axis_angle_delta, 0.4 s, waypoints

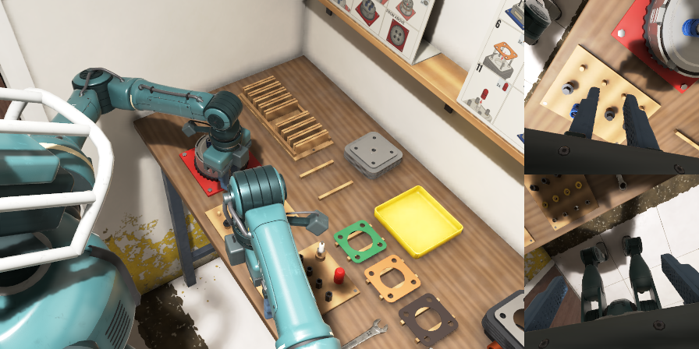R 349 -49 288, 0 0 -100, 0 -100 0, 110. L 404 323 94, 2 1 -100, 79 61 2, 29. Base. Camera 214 -482 1047, 21 63 -75, 95 -32 0

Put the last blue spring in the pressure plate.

right position: 0.0 0.0 0.0
left position: 0.7 -8.2 -3.2; rotation: 0.02 0.00 -1.00 10.5
base: 0.0 0.0 0.0
